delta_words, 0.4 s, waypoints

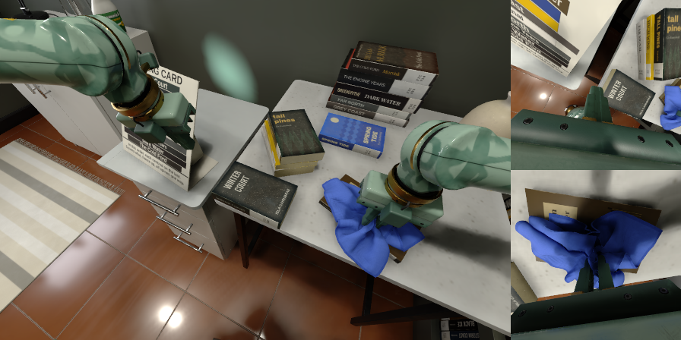R 240 404 185, 0 100 2, 90 1 -43, 9. L -140 305 313, 24 94 26, 96 -19 -20, 0. Base. Head 9 52. Camera 1189, 0 78 62, 100 0 0

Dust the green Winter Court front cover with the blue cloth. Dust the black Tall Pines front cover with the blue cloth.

R right 66 down 2 near 24 tipnear 1 close 5 L right 0 tipaway 0 B500500500
